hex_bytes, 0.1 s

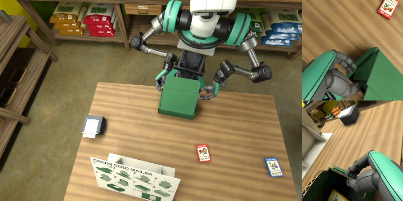R 45 879 461, 23 45 -87, -95 29 -10, 1, tips 16 37 124, 25 52 126, 7 54 126, -10 43 56, -22 42 51. L 276 847 413, -76 65 2, -58 -70 43, 30, tips 15 -25 125, 23 -72 125, 7 -68 125, -10 -41 62, -21 -39 56. Base. Camera 1778, -4 91 41, 100 4 0

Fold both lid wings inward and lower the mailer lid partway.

800800800800800800FF680080080080080080080080080080080080080080080082F79D7326897E77B6B5E8008008007FD80D8048008008008008117F27FC7F580C800800800
